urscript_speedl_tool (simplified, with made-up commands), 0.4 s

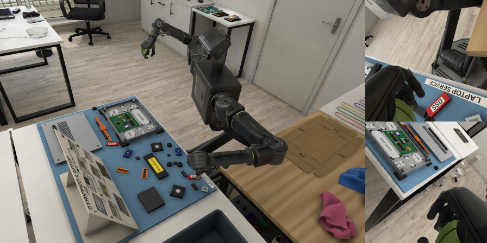R -171 747 1556, 0 100 0, -58 0 -81, 17, tips 17 24 107, 17 70 108, 7 43 74, -10 40 66, -21 39 59. L 130 873 705, -1 100 0, -6 0 -100, 19, tips 17 -23 107, 17 -71 108, 6 -44 74, -10 -40 66, -22 -39 59. Base. Camera 954, 5 64 77, 100 -7 0

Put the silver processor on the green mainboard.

right: speedl(in_tool([0.001, 0.000, 0.000, 0.00, 0.00, 0.00]), a=5)
right: rq_move(208)
right: set_thumb([0.000, 0.000, 0.000])
right: set_index([0.000, 0.000, 0.000])
right: set_middle([0.000, 0.000, 0.000])
right: set_ring([0.000, 0.000, 0.000])
right: set_little([0.000, 0.000, 0.000])
left: speedl(in_tool([0.086, 0.074, 0.120, 0.01, 0.01, 0.31]), a=5)
left: rq_move(203)
left: set_thumb([0.000, 0.000, 0.000])
left: set_index([0.000, 0.000, 0.000])
left: set_middle([0.000, 0.000, 0.000])
left: set_ring([0.000, 0.000, 0.000])
left: set_little([0.000, 0.000, 0.000])
set_base([0.000, 0.000, 0.000])
